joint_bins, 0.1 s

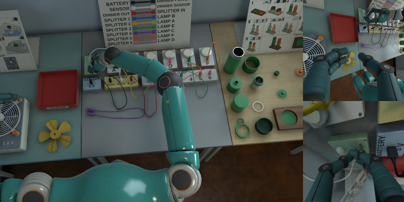R joints 121 29 -105 61 -61 34 59, 672 101 58, 31 50 -81, -95 25 -20, 0, tips 0 -8 145, 12 -2 144, -12 12 147. L joints 145 121 -101 112 -54 76 -73, 435 361 278, 32 -47 -82, -16 -88 45, 21, tips 0 19 146, 12 -18 146, -12 -19 147. Torso joints 392. Base. Camera -19 -120 1270, 37 -3 -93, -8 -100 0

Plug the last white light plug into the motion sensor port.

127 128 128 128 128 127 128 0 128 130 127 128 127 127 128 126 127 128 128 128 128 128 128 128 41 128 128 128 128 128 128 128 128 128 128 128 128 128
